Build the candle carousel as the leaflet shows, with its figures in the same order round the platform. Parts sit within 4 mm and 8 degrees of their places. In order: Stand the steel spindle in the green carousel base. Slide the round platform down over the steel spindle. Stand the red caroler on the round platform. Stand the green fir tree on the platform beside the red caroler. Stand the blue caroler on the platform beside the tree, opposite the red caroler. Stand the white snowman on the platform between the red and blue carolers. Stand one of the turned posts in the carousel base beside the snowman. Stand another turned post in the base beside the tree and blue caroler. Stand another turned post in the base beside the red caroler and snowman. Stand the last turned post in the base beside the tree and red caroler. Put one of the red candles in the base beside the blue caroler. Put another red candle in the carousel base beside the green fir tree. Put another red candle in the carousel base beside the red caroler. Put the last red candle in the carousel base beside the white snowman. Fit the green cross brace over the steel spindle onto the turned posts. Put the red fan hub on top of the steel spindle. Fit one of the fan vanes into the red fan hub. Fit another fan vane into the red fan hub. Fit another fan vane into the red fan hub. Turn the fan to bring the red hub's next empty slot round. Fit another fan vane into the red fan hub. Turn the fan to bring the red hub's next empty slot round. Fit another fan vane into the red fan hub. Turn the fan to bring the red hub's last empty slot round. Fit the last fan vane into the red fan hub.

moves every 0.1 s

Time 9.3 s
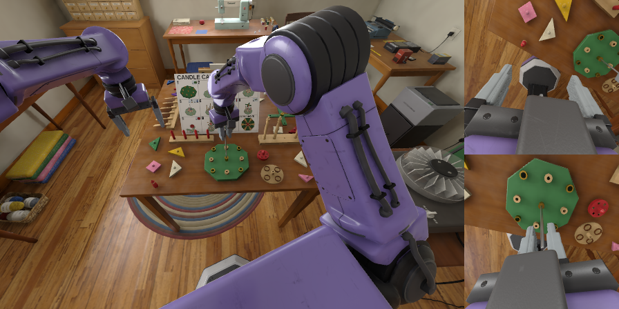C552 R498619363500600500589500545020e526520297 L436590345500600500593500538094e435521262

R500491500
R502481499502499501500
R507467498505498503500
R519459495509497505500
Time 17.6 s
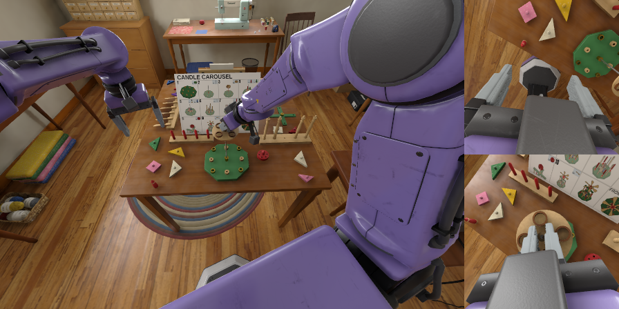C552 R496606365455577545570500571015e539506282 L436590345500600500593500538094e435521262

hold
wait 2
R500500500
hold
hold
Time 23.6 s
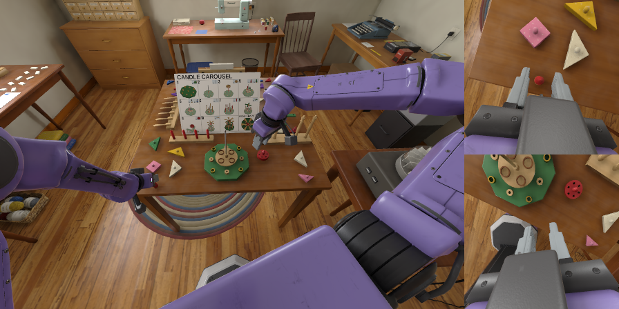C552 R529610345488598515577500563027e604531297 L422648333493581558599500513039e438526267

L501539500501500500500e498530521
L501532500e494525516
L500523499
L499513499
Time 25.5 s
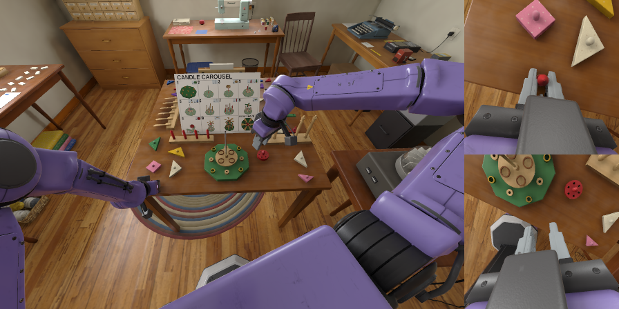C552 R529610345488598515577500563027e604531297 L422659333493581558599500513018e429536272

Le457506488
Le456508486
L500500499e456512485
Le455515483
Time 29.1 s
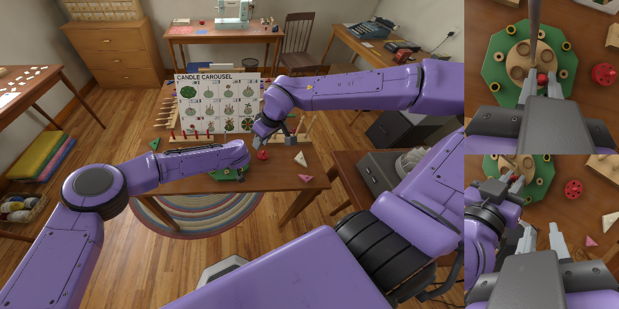C552 R529610345489598515577500563027e604531297 L503643358493581558599499512018e440572282

hold
L500500500
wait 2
L500501499
L500503499500500501500
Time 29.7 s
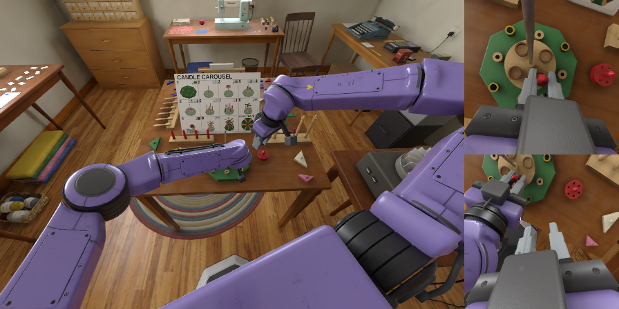C552 R529610345488598515577500563027e604531297 L504643358493581559599500513018e441572282

L500505499501500502500
L500506499501500503500
L500506499501500503500
L499506499
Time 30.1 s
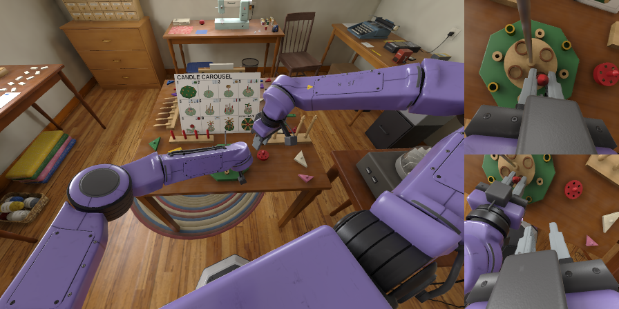C552 R529610345488598515577500563027e604531297 L504644358491580559599502513018e442573282

L499507500501500502500
L499507500
L500507500
L500506500
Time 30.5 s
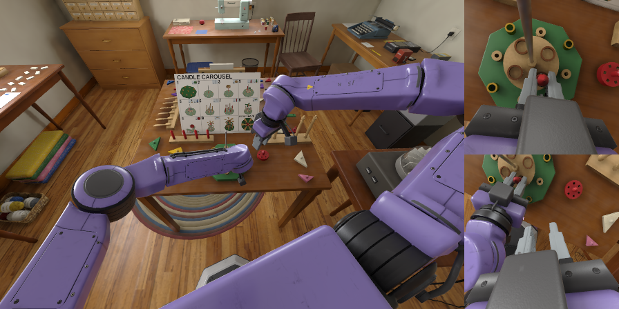C552 R529610345488598515577500563027e604531297 L504646358490579560599504513018e443574282

L500500500
hold
hold
hold
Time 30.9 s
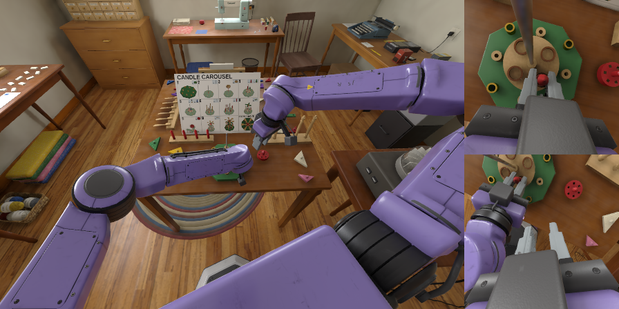C552 R529610345488598515577500563027e604531297 L504646358490579560599504513018e443574282

hold
hold
hold
L501499499
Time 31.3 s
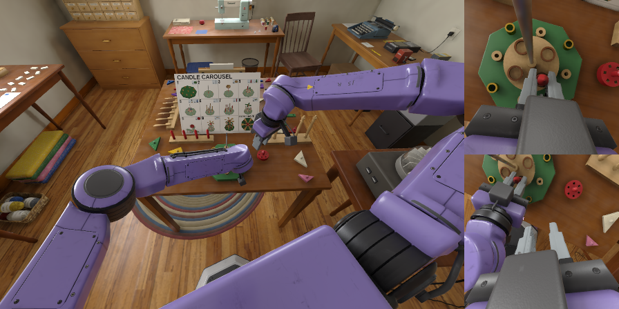C552 R529610345488598515577500563027e604531297 L504646358489579560599504513018e443574282

L501498499501500500500
L501498499502500500500
L501498500
L501499500502500500500
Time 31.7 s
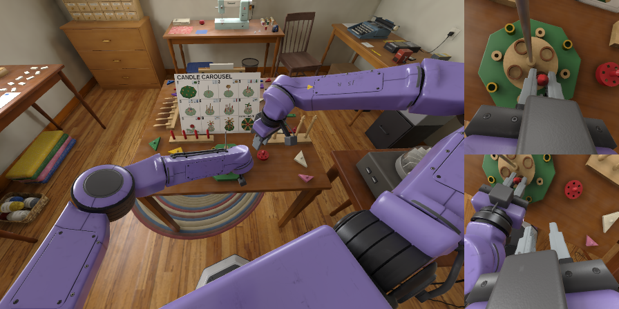C552 R529610345488598515577500563027e604531297 L504646358489579561599503513018e443573282

hold
hold
hold
hold
L500501500
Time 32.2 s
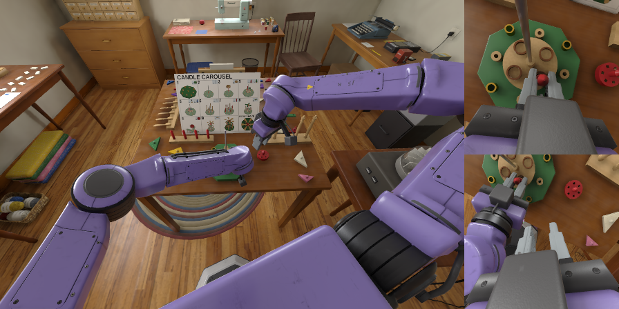C552 R529610345488598515577500563027e604531297 L504646358489578562599503513018e443573282

L499503500
L499505501
L499506501
L499506501
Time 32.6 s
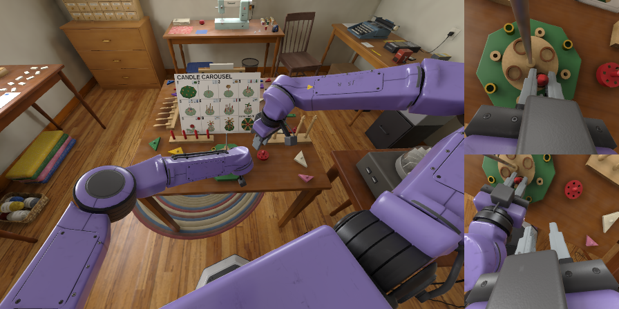C552 R529610345488598515577500563027e604531297 L504647358489578562599503513018e444574282

L500504500
hold
hold
L500500500500501500510
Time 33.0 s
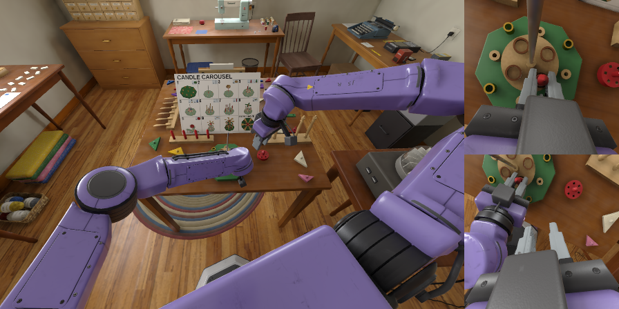C552 R529610345488598515577500563027e604531297 L504648358489578562599503513018e444575282

L500500500500501500509
hold
L500500500500500500500
L500499499
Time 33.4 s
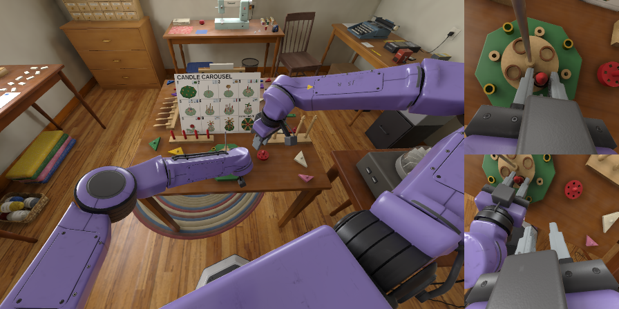C552 R529610345488598515577500563027e604531297 L504648358490578562599503512027e444575282

L500493499
L499485499499499500500
L496471497497496499500
L490459493494493499500
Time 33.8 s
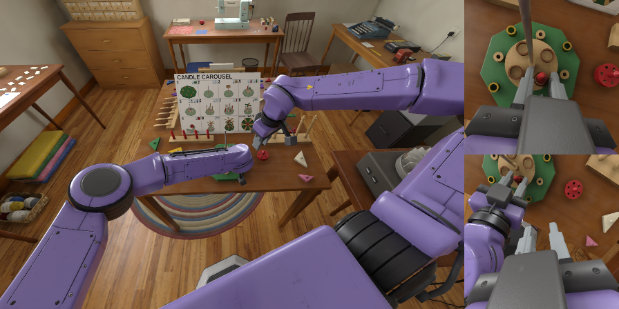C552 R529610345488598515577500563027e604531297 L503643358489579561599503514027e443572282

L480451485491489498500
L469448477489487498500
L458452469489487497500
L450458464489487497500e451468486
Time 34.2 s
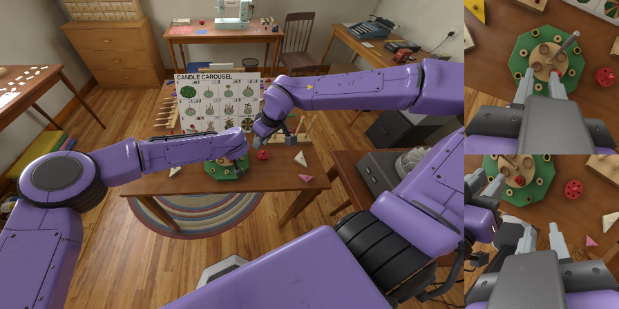C552 R529610345488598515577500563027e604531297 L496629352484584552597503525027e435561281

L444467460490488497500e445474482
L441473457490489497500
L440478456491489497500
L439480455491489496500
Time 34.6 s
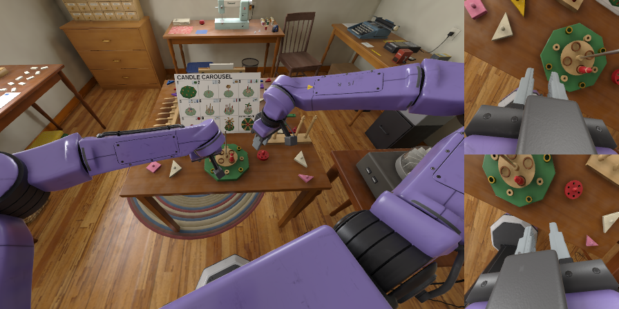C552 R529610345488598515577500563027e604531297 L476619338482590540593502537027e418553275

L439482455491488496500
L439482455491488496500
L439482455491488496500e448493456
L439482455491488495500
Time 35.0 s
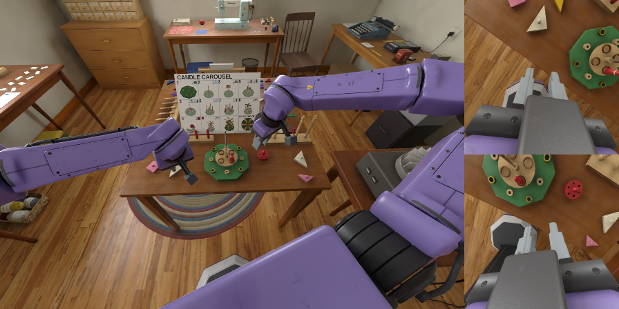C552 R529610345488598515577500563027e604531297 L457613324482594530588501548027e400549263

L439482455491489495500
L439482454491489495500
L439482454491489495500
L440482455491488494500
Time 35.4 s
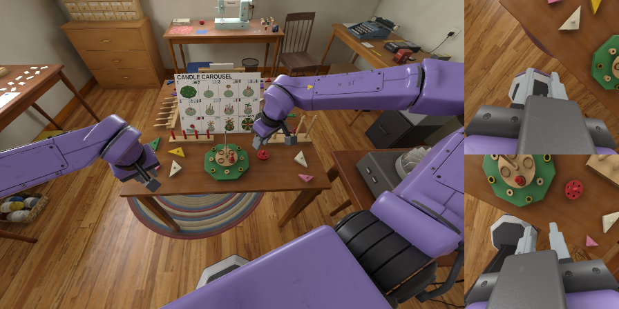C552 R529610345488598515577500563027e604531297 L438607311485597520582501558027e386548246

L440482455492488494500
L440482456492488494500
L440482455492488493500
L440482456492488493500e483516437
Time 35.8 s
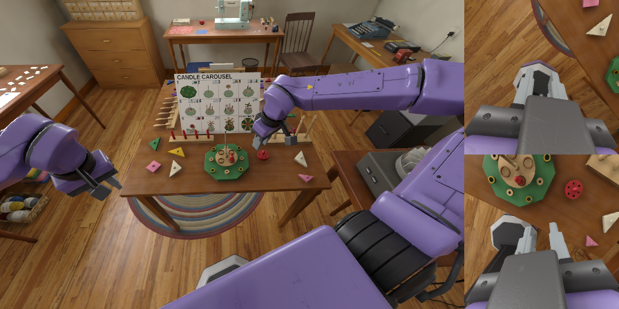C552 R529610345488598515577500563027e604531297 L419601297490599511574500567027e377549226

L441482456493488493500
L443482457493489493500
L448484461494490494500
L455486466495491494500
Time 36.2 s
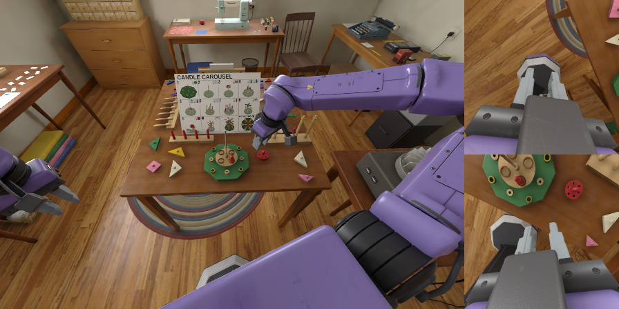C552 R529610345488598515577500563027e605531297 L404596286496600504567499575027e374555208

L466490474496493496500
L476493482497495497500
L486496489
hold
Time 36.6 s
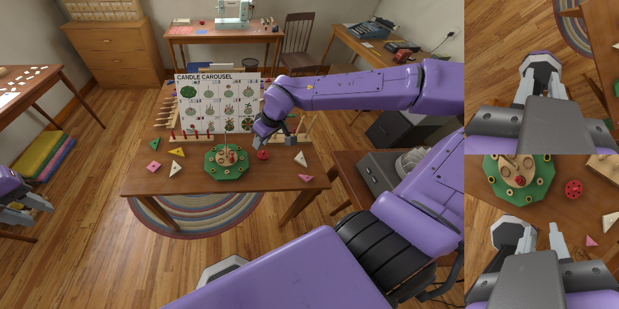C552 R529610345488598515577500563027e604531297 L395594279500600501562499579027e374559200

hold
hold
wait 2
R500500501
R499499504502501501500
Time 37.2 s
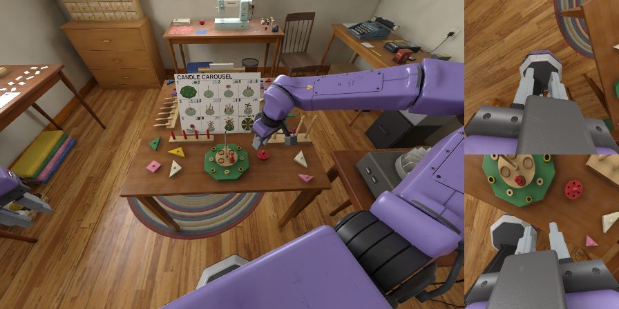C552 R529610345488598515577500563027e604531297 L394593279500600501561499579027e374559200

R498497508504503502500
R496496514506505503500
R494494519508507504500
R492491525510508505500
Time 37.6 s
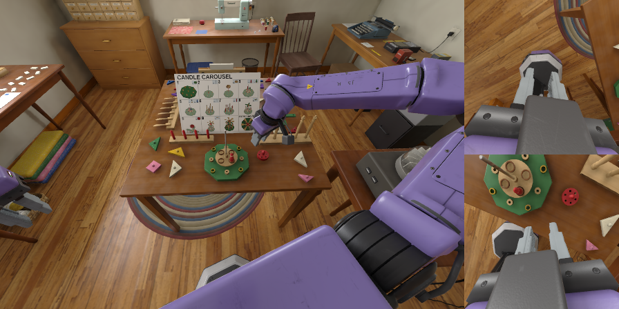C552 R528609349487597520580498560027e604531297 L394593279500600501561499579027e374559200

R489488530512509507500
R487485534514511509500
R484481538516512511500
R482476541517512514500e494496502
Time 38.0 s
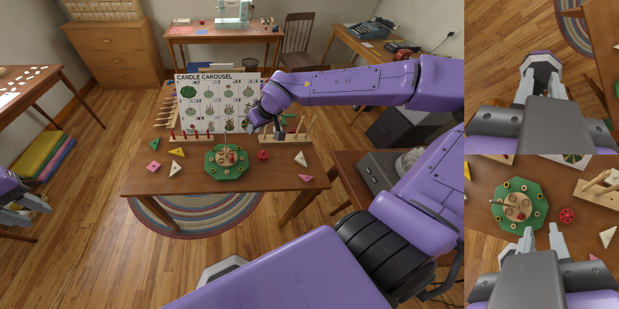C552 R524605359482592535586498550027e603531298 L394593279500600501561500579027e374559200

R478472543518512516500e493495502
R475467543519511519500e493495502
R471462542519510522500e493496503
R468457539518508525500e493496503
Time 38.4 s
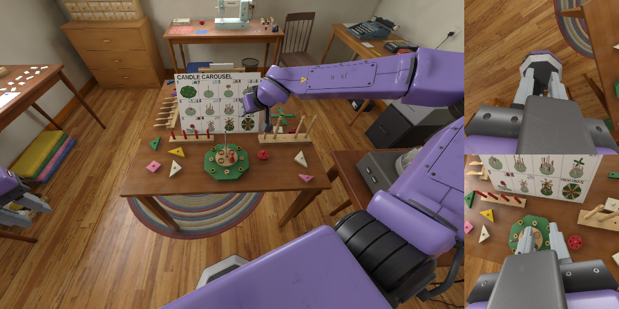C552 R517595372472579555592505539027e600529299 L394593279500600501561499579027e374559200

R464453536517506528500e493497504
R461450530515503530500e493497504
R457448524513500532500e492497505
R454447516510496532500e491497505
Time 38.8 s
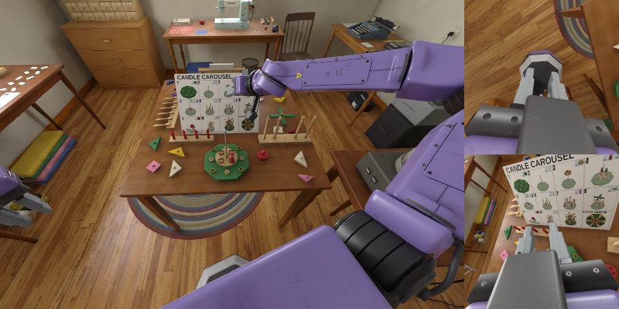C552 R503579384452554569588530537027e598528300 L394594279500600501561500579027e374559200

R452448508506492532500e490498506
R451451499502488531500e490498506
R451455490498484529500e490498506
R452462482494481526500e490499506
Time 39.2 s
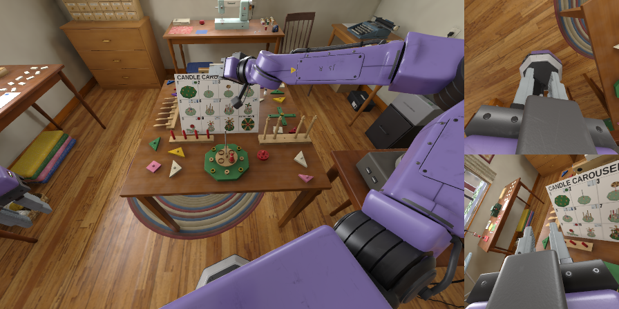C552 R488564384430533563569555548027e594526302 L394594279500600501561500579027e374559200

R454469474490479522500e489499507
R457477467486477517500e489500507
R462487463483476511500e489500508
R468497459479476504500e488500508
